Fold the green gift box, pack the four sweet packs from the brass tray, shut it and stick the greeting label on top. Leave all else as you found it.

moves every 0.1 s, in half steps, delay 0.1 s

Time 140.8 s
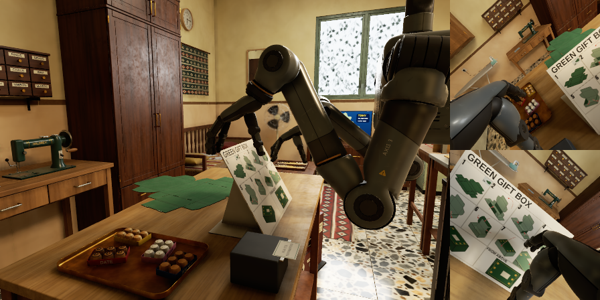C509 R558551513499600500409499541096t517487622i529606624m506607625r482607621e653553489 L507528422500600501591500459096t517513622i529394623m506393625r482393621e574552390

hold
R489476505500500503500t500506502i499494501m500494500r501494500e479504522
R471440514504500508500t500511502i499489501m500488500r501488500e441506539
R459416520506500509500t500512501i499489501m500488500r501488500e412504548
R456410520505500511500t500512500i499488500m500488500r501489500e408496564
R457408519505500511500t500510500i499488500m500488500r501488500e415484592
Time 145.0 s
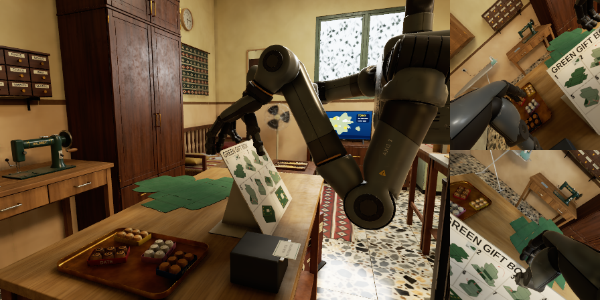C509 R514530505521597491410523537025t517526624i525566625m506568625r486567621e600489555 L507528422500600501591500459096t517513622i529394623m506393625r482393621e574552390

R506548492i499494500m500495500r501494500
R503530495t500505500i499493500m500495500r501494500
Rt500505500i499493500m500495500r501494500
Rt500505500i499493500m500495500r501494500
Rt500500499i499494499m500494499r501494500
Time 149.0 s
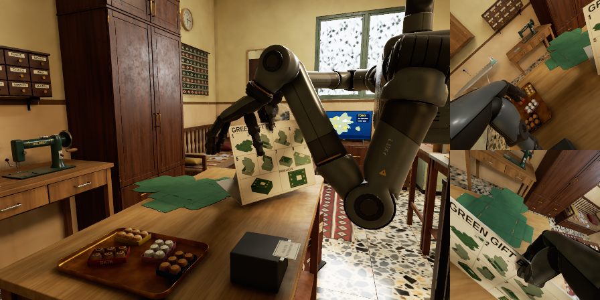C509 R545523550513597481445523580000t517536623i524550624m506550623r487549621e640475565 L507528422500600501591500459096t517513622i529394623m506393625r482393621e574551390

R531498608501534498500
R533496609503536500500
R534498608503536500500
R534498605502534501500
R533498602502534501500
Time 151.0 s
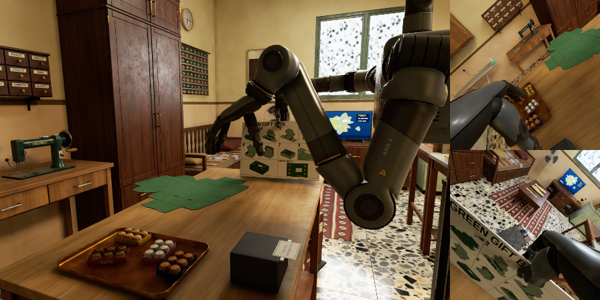C509 R570527630492597479534523591000t517536623i524550624m506550623r487548621e641476565 L507528422500600501591500459096t517513622i529394623m506393625r482393621e574551390

hold
hold
hold
R501496498
hold
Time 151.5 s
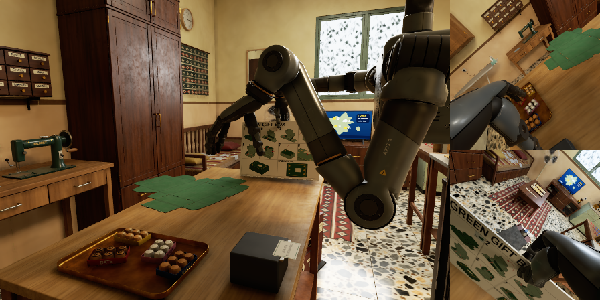C509 R569527630492597479534523591000t517536623i524550624m506550623r487548621e641477565 L507528422500600501591500459096t517513622i529394623m506393625r482393621e574551390

hold
hold
R500508500
R500520500
R503522502
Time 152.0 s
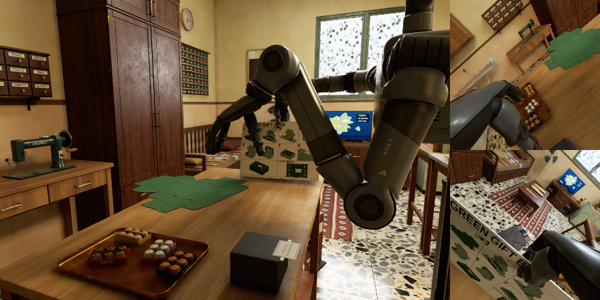C509 R569529630492597479534523591000t517536623i524550624m506550623r487548621e641477565 L507528422500600501591500459096t517513622i529394623m506393625r482393621e574551390

R506518512
R511514525
R516514536
R519514546
R519516546
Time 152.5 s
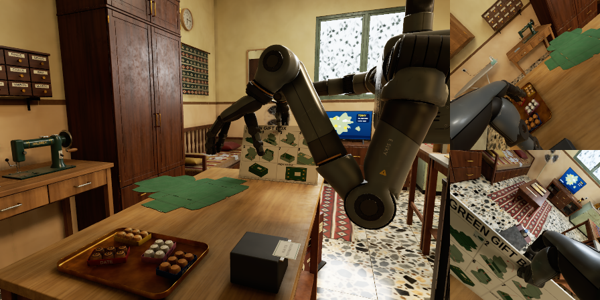C509 R572534636492597479534523591000t517536623i524550624m506550624r487549621e640479565 L507528422500600501591500459096t517513622i529394623m506393625r482393621e574551390

R518516540
R515514530
R509508521
R505506513
hold
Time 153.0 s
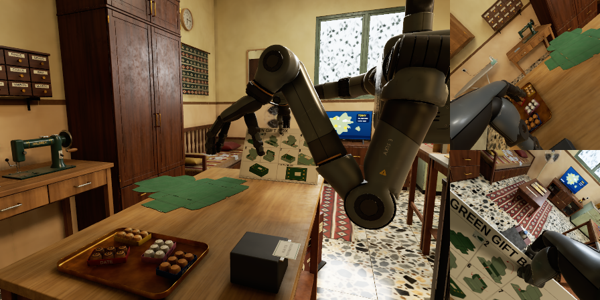C509 R576538645492597478534523591000t517536623i524550625m506551624r487550621e635483565 L507528422500600501591500459096t517513622i529394623m506393625r482393621e574551390

hold
R501498498500500500500t503523491i499484493m500497498
hold
R500502500t502518493i499487494r500496498
R498502499t501506498i500496498m500499499r500499499
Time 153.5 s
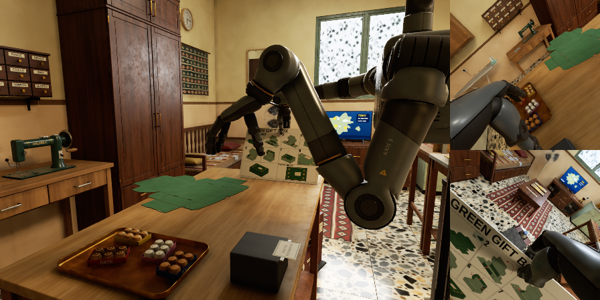C509 R576538646492597478534523591000t517536623i524550625m506551624r487550621e634483565 L507528422500600501591500459096t517513622i529394623m506393625r482393621e574551390

Rt500499500i500501500m500501500r500501500
Rt500499500i500501500m500501500r500501500
Rt500498500i500502500m500502500r500502500
Rt500498500i500502500m500503500r500502500
Rt500494500i501507499m500507500r500505500
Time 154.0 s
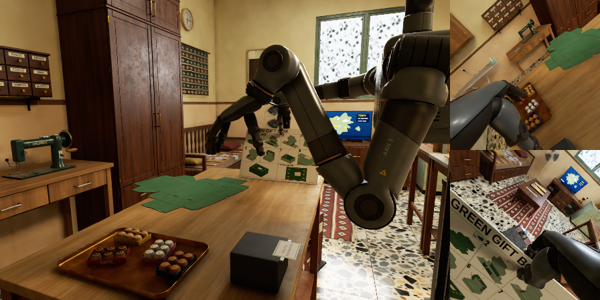C509 R576538646492597478534523591003t517534623i524553625m506553624r487552622e634483565 L507528422500600501591500459096t517513622i529394623m506393625r482393621e574551390

Rt500490500i502516499m500513500r498517501
Rt500486500i502523498m500514500r498520499
Rt500485500i502522499m500515501r498520499
Rt500491500i501511500m500512501r499511499
Rt500497500i500502501
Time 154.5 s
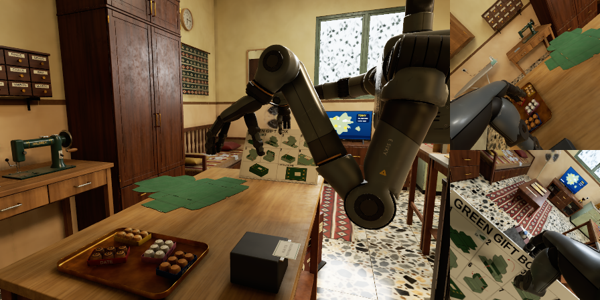C509 R576538645492597479534523591040t517518623i526578623m506571624r485575621e634483565 L507528422500600501591500459096t517513622i529394623m506393625r482393621e574551390

Rm500504500
Ri500498501
hold
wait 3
R502494501
R504470505
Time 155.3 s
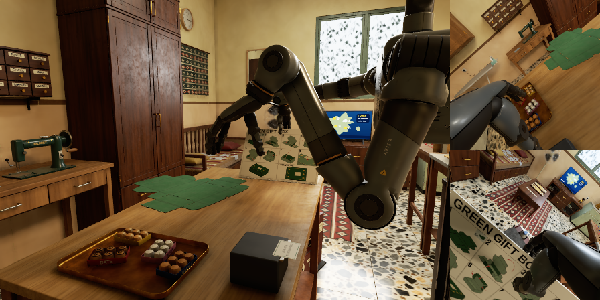C509 R576538645492597478534523591044t517517623i526577625m506577624r485578621e634483565 L507528422500600501591500459096t517513622i529394623m506393625r482393621e574551390

R503442510e497474500 Le500502500
R496430502502494501500
R486434488503486502500
R464458457502472504500
R445482429504460505500
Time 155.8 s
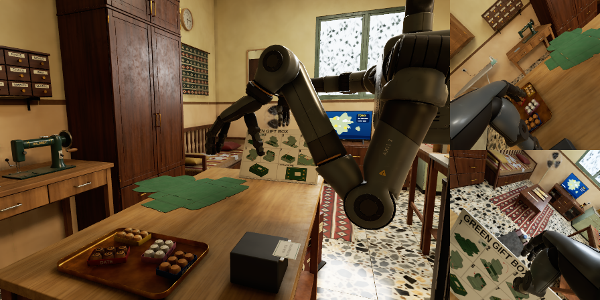C509 R574523645493598480527522594044t517517623i526577625m506577624r485578621e635478565 L507528422500600501591500459096t517513622i529394623m506393625r482393621e574552390

R433500415505452506500
R428508415505448506500 L497500505499502502500
R424516421504446508500 L476508534497518508500e484494471
R420524426504446508500 L454516568494534515500e471490465
R418530429504446508500 L444520583494542518500
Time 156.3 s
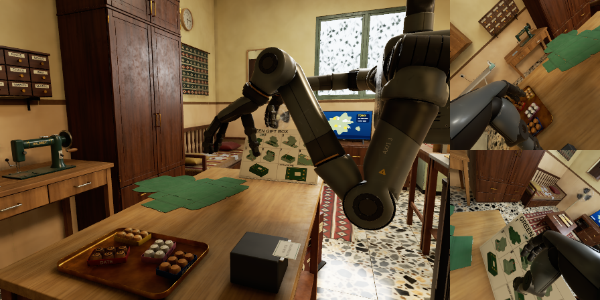C509 R556524623496598483481516597044t517517623i526577625m506577624r485578621e644475564 L504529427496600499587503451096t517513622i529394623m506393625r482393621e573551387

R419532430504444508500 L441520586494544518500
R421530432504444508500e482516502 L444518585493544520500
R421528432505444506500 L445518584493544520500
R419526430507446507500 L444520583495544521500
R419528430506446509500 L442520582495544521500
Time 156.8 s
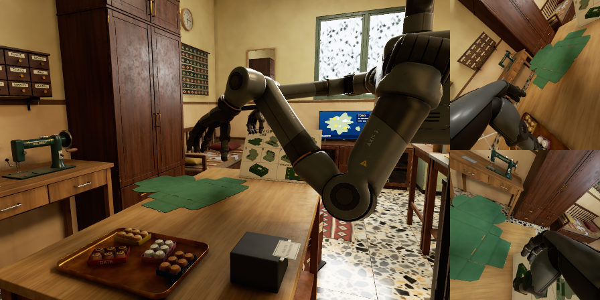C509 R534532604499599487434509575044t517517623i526577625m506577624r485578621e640480565 L488534450479598497559511420096t517513622i529394623m506393625r482393621e562547386

R421530432504446508500 L442520582493544520500
R422530430504444508500 L443518584494544518500
R422528430506444509500 L443518584496544519500
R421526432506444509500 L444520583495544521500
R421528432507446507500e433526484 L442520582495544521500
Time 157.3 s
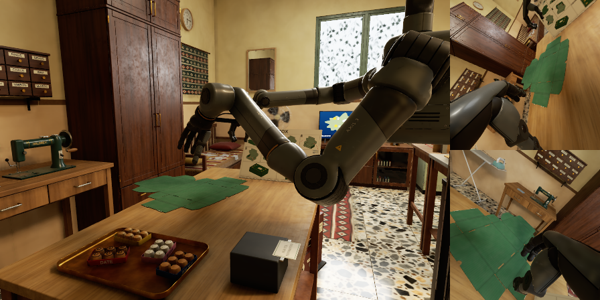C509 R513540586497600492405500532044t517517623i526577625m506577624r485578621e628489564 L473539472462593503521512403096t517513622i529394623m506393625r482393621e549540391

R421528432507446507500e429520479 L442518582493544520500
R423528433505444506500 L442518582493544520500
R423528433505444506500 L442518582496544519500
R421528432506444509500 L442518582496544519500
R426526435506448509500 L446516577494542518500
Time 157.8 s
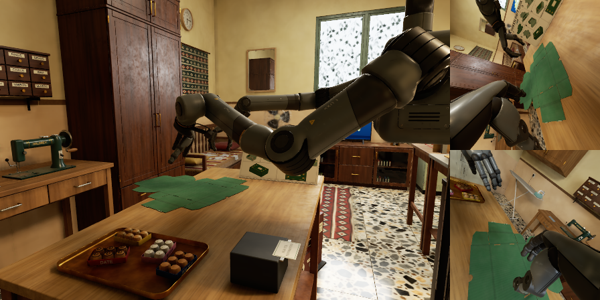C509 R491548567495600495402494481044t517517623i526577625m506577624r485578621e607495557 L457544494450585516479506402096t517513622i529394623m506393625r482393621e536525402

R455514460504468505500 L466510547496526512500
L490502517501510506500
R504498501 L503498502
R506496499502500501500
hold
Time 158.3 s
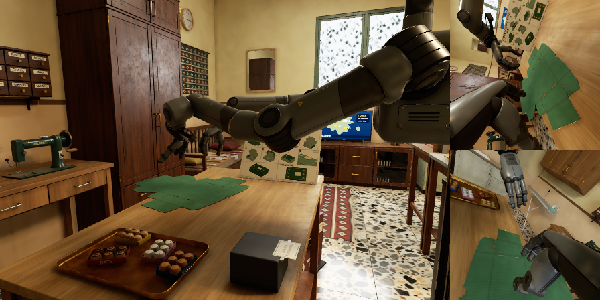C509 R483551560492600496408491462044t517517623i526577625m506577624r485578621e593497548 L451546503447582522464502407096t517513622i529394623m506393625r482393621e531514413

hold
Rt500497501i500504501m500496498r500498499
Rt500488502i501513502m500480488r501486494
Rt500478500i502521500m500472472r502468476
Rt500476498i502520499m500473459r502466458
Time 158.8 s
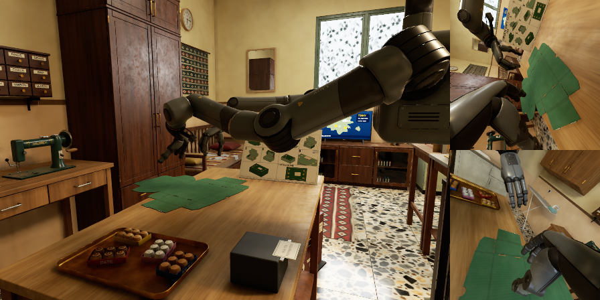C509 R483551560492600497408492462049t517509625i527586627m506564617r485568617e594498548 L451546503447582522464502407096t517513622i529394623m506393625r482393621e531514413

Rt500482497i501515497m500487465r501479455
Ri501508498m500495483
Rm500498494r500500489
Rm500500496r500500496
B500500499
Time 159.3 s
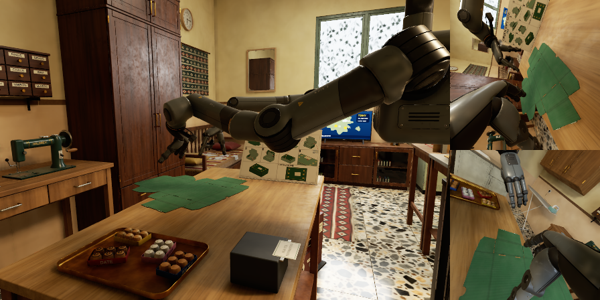C509 R483551560492600497408492462070t517487622i529605624m506543577r487540568e594498548 L451546503447582522464502407096t517513622i529394623m506393625r482393621e531514413

B501500490
B504500472
R502500504 L502500504 B507500453
L503500510 B508500440
R504502508 B508499437
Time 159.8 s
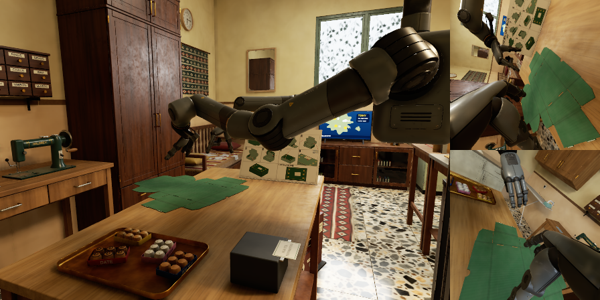C509 R494550574492600498405492471071t517487622i529605624m506544575r487540567e600497551 L456546520450582528455503411096t517513622i529394623m506393625r482393621e528514421

R505500503 B508499442
B506500455
R497496493 B504500474
R495498494 L496500492
R492498494 L496500492
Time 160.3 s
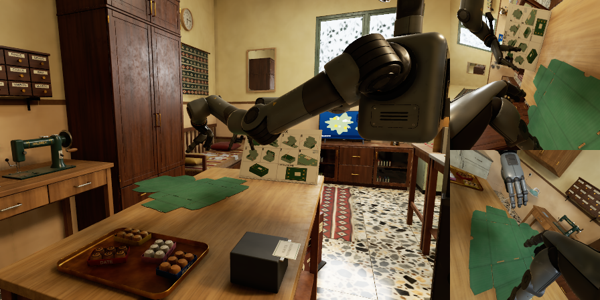C509 R517551598491600498401491487071t517487622i529605624m506544575r487540567e620498557 L471546551455582535441502419096t517513622i529394623m506393625r482393621e525514443

L496500495
hold
hold
R503500502
hold
